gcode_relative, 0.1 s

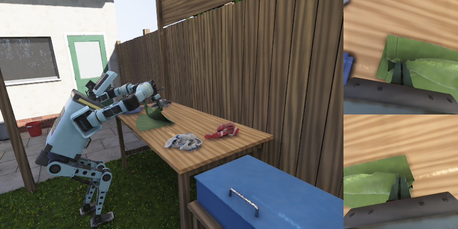R 668 -215 377, 37 0 -93, -2 -100 0, 4. L 685 161 318, 36 -1 -93, -3 -100 1, 3. Base. Camera -10 -1702 776, 45 85 -28, 87 -48 -6

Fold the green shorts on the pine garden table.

T1 G91 G1 X0.0 Y0.0 Z0.0 A0.0 B0.0 C0.0 S0.0
T2 G91 G1 X6.5 Y0.0 Z0.5 A0.0 B0.0 C0.0 S0.6
M100 (base) -6.4 0.0 0.0
